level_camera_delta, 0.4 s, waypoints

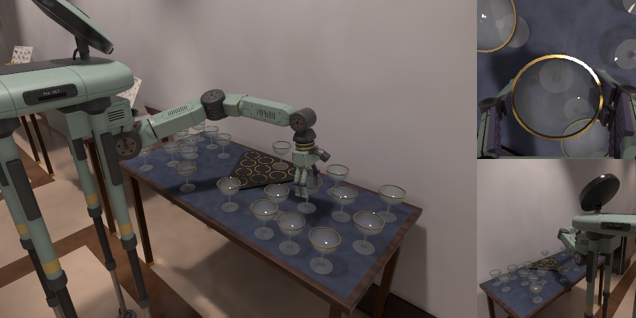R 231 577 934, 13 99 -11, -68 0 -73, 86. Base. Camera 714, -1 44 90, 100 3 0

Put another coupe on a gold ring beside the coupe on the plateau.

R510488598500489500490 B500500500
